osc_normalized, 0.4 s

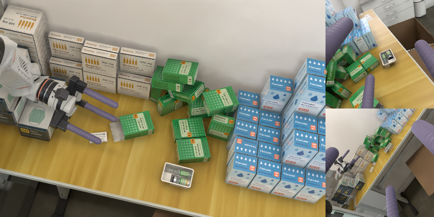R 553 -92 279, 33 94 -7, 94 -33 -10, 116. L 374 527 223, 97 -21 -11, -22 -97 -13, 100. Camera 537 -16 1234, -3 52 -85, 98 20 9

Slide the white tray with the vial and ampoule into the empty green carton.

[0.007, 0.001, -0.002, 0.000, 0.000, 0.000, -1.00, 0.298, -0.030, -0.236, 0.185, 0.330, -0.019, -0.72]
